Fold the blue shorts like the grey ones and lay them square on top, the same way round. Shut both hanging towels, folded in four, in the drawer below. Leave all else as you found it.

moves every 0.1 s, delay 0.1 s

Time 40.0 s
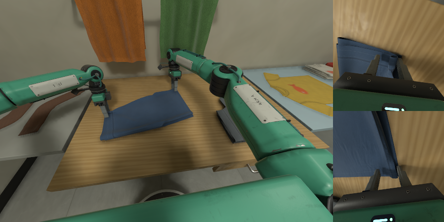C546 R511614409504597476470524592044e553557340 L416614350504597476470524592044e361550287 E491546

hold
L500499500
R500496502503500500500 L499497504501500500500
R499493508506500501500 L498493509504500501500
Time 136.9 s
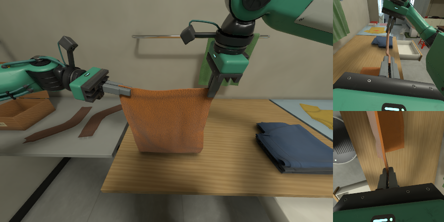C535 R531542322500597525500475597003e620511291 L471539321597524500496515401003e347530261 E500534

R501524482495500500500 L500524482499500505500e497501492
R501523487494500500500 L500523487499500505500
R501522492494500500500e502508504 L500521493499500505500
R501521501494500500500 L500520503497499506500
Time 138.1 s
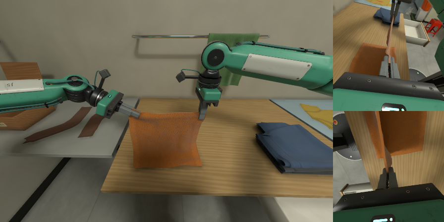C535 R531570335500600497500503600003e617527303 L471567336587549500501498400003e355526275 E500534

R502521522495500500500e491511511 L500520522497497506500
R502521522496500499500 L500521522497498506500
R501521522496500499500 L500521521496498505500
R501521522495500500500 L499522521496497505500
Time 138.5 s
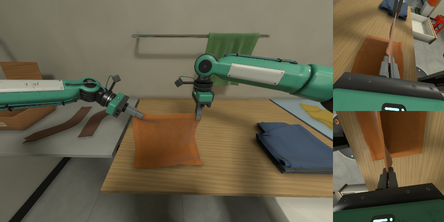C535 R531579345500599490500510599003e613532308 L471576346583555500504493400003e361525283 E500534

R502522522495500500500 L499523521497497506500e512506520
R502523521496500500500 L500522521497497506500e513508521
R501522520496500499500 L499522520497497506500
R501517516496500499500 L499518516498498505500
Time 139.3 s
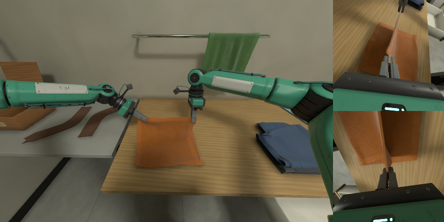C535 R531593357499598479500521598003e607541314 L471590359577564500511487401003e368527293 E500534

hold
hold
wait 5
R502502503 L500503503499499501500
R502507507498500499500 L500507507499499502500
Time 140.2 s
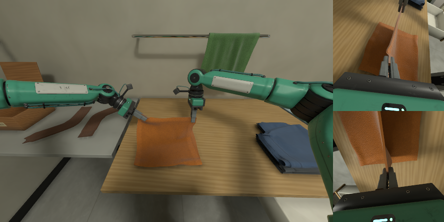C535 R531593357499598479500521598003e607541315 L471591359577564500511487402003e369527294 E500534

R502512512497500499500 L499513511499499503500
R502516514497500500500e488508508 L499517514498498504500e511507514
R503517515497500500500 L499518514498497505500e511510515
R503517514496499500500 L500518514498497505500e512509515
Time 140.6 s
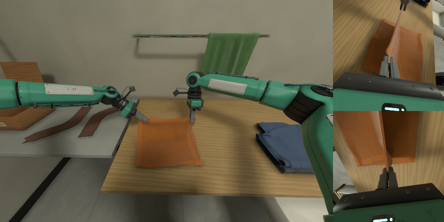C535 R531599362499597475500525597003e603544317 L471597364574568500514484402003e373530299 E500534

R503518514496499499500 L499518514498498505500e514506514
R503519514497500499500 L499518513498498505500e516504514
R502519512496500499500 L499519512497497506500e515504513
R503519512495500499500 L499518512497496506500e513508513
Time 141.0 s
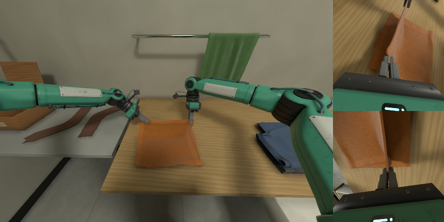C535 R531607368499595469500531595003e598550321 L471606370569572499518482403003e379532304 E500534

R503520511495500499500 L498518512498496505500e511511512
R503519511495500499500 L499518511498496505500e512511512
R503516508496500499500 L499514509498497505500
R503511506497500500500 L498510506498498504500
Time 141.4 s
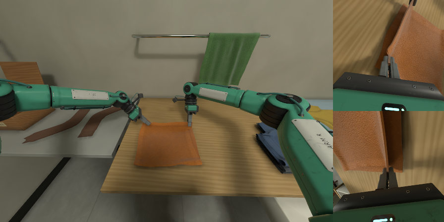C535 R531615373500592461500539592003e592555323 L472614375564577500525479405003e383536309 E500534

R503505502 L498504502
L498500500500499501500
hold
hold
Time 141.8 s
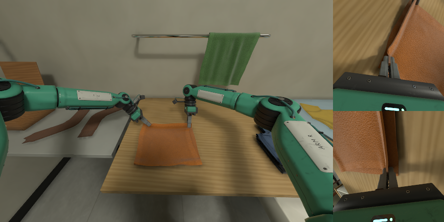C535 R531618374499591459500541591003e591557324 L471616376562578500526478406003e384536309 E500534

R505499501 L502499499
R507499501 L506499499
R508499500 L507499498
R507499500 L507499498
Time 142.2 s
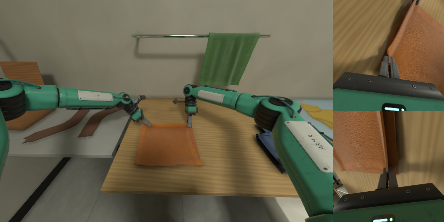C535 R533618374499591459500541591003e592557324 L473617376562579500527479406003e385536310 E500534

R505499500
hold
L500498499
hold
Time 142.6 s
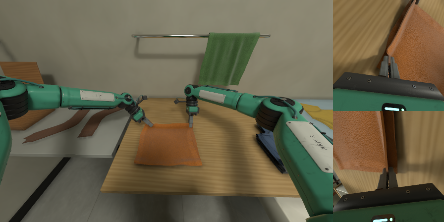C535 R534618374499591459500541591003e592557323 L475617376562579500527479406003e386536311 E500534

R502498500500500499529 L500498499500500500529
hold
hold
R500499499
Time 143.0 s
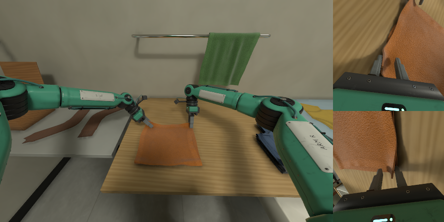C535 R534618374500591459500541591032e592557324 L475617376562579500527479406032e386536311 E500534

hold
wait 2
R500496502 L498497502
R500492508 L494493508
R500488511501500500500 L491488510501501500500
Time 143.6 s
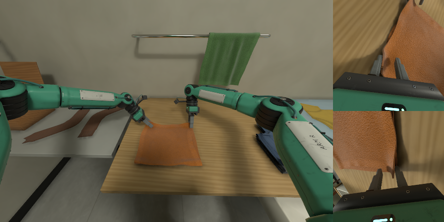C535 R534617375500591459500541591032e590556324 L474616377562579500527479406032e386536311 E500534

R500485511503500500500 L491484508503504501500
R500483509506500500500 L492482505506508502500
R501483506509500500500e504485497 L494482501508512503500
R501483504511500500500e508484496 L495483499510514503500
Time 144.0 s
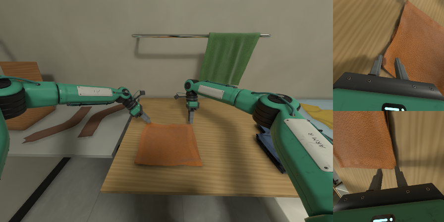C535 R534611380500594465500535594032e590552324 L470609381560580499519485403032e385533309 E500534

R500483503511500500500 L496484499511514503500
R500485503511500500500 L496485498510514504500
R500486503511500500500 L497485498510514504500
R501487502509500500500 L499488498509513503500
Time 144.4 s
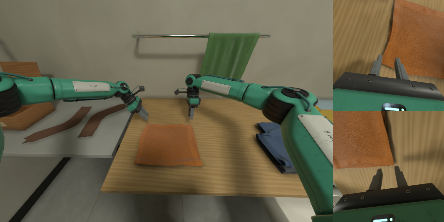C535 R534604382500598481500519598032e596546321 L468603380555583499498501400032e385531308 E500534

R501490501507500500500 L500491498507510502500
R500494500 L500494499504505501500
L500497499
hold
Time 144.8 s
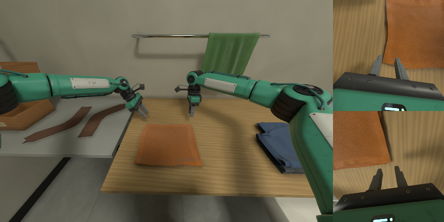C535 R534601383500599490500510599032e597544320 L468600380553585500485509402032e384530307 E500534

hold
R500499498501500500540 L500499499500502500540
R500499494501502500540 L500498499503508501540
R500499488501505500540 L501498499507515503540
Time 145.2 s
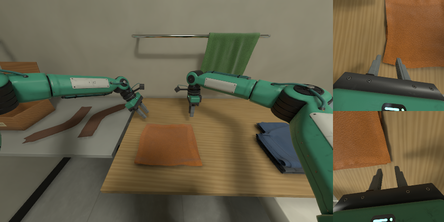C535 R534601382500600490502510600053e599544319 L468600380553585499480511403060e385530308 E500534

R500499482502509500527 L502498499511523504520
R500499478503511500500e514496493 L502499499514530505500
R499499476502512499500e513494492 L502499499515533505500
R498499476502513499500e511495493 L502498500515533505500
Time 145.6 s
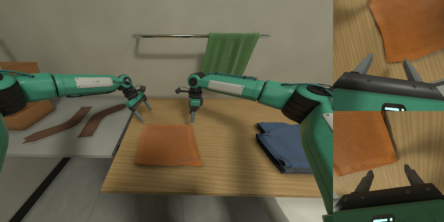C535 R534601373500600494517506598080e605542316 L468599380545589495442525423080e387532310 E500534

R497499477502513500500e511496493 L503498500516534505500
R498498477502512500500 L503499500516534506500
R498498477502512499500 L504499500515533506500
R497499478502512499500 L504499500515533505500e509500505
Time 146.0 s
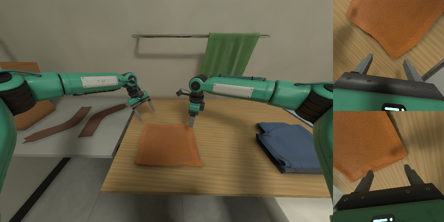C535 R533601364500600498536502593080e610540313 L470599381534594496410531469080e391532312 E500534

R496499479502512500500 L504499500514534504500e508502505
R496499479501513500500 L504499499512535504500e508504505
R495500479500513500500 L504500498510536504500e510506507
R493500479500512500500 L505500498508536503500e511507508
